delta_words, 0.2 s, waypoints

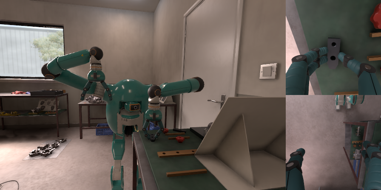R -250 95 725, 0 100 0, 99 0 15, 126, tips 0 -75 146, 12 74 147, -12 74 147. L 57 289 684, -2 100 1, 100 2 -1, 21, tips 0 19 145, 12 -19 146, -12 -19 146. Base. Camera 1178, 0 10 99, 100 -2 0

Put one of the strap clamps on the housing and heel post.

R right 0 L right 8 up 17 away 1 cw 1 close 15t500487495i500511496m500511496 B500500500
